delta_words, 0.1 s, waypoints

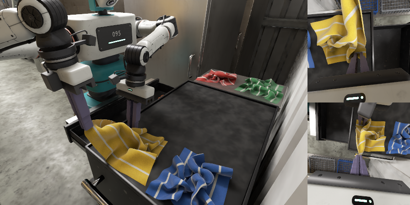R -178 285 352, 8 100 2, 79 -5 -61, 2. L -77 407 483, -10 98 -15, -83 0 56, 10. Base. Camera 1382, 0 53 85, 100 0 0

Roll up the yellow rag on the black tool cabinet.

R right 0 tipaway 0 close 2 L right 4 down 2 near 2 tipaway 0 close 10 B500500500
